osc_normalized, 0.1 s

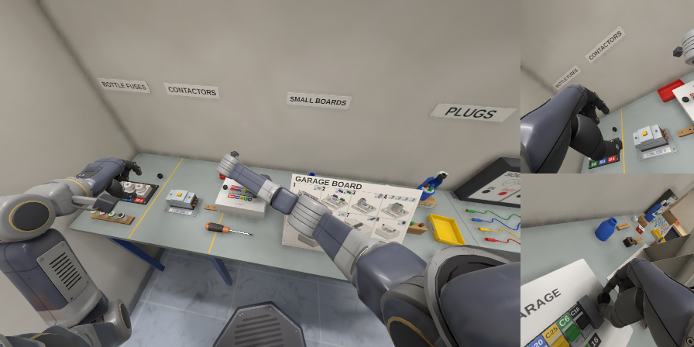R 566 -89 94, -1 -3 -100, 9 -100 3, 6, tips 11 33 123, 16 63 124, 7 45 63, -10 43 56, -22 42 51. L 467 284 346, 38 -6 -92, -91 14 -39, 32, tips 15 -15 125, 15 -78 126, 7 -44 74, -10 -40 66, -22 -39 59. Base. Camera 112 -11 724, 66 -10 -74, -15 -99 0

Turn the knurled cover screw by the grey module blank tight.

[-0.009, 0.001, 0.007, 0.000, 0.000, 0.000, 0.86, 0.000, -0.014, 0.000, 0.001, 0.013, -0.006, 0.000, 0.000, 0.000, 0.000, 0.000, 0.000, 0.000, 0.000, 0.000, 0.001, 0.002, -0.001, 0.000, 0.000, 0.000, 0.35, 0.000, 0.000, 0.000, 0.000, 0.000, 0.000, 0.000, 0.000, 0.000, 0.000, 0.000, 0.000, 0.000, 0.000, 0.000, 0.000, 0.000, 0.000]
